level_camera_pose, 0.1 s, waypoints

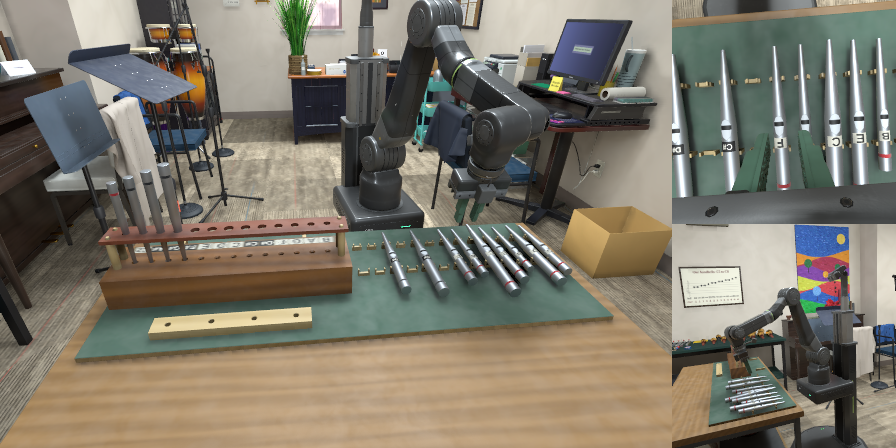R 294 402 768, -4 96 29, 99 0 12, 26. Base. Camera 541, 0 48 88, 100 0 0
R574601442496596529599500512026 B500500500

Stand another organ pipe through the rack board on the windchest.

R592605442496590543599500511026
